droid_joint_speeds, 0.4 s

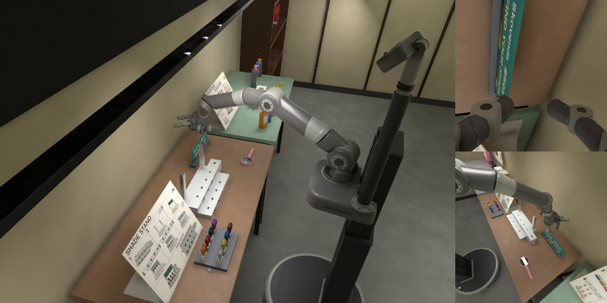R joints 8 60 -4 55 -29 45 -24, 888 -212 1057, 40 -31 -86, 90 29 31, 34, tips 0 -30 176, 30 125 156, 0 27 178, -30 123 159. Torso joints 884. Base. Camera 75 1270 2100, 31 -75 -58, -92 -40 3

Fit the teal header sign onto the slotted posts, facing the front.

[-0.01, 0.56, -0.12, -0.68, -0.10, 0.50, -0.14, 0.78, 0.000, 0.000, 0.000, 0.000, 0.000, 0.000, 0.000, 0.000, 0.000, 0.000, 0.000, 0.000, 0.000, 0.000, 0.000, 0.000]
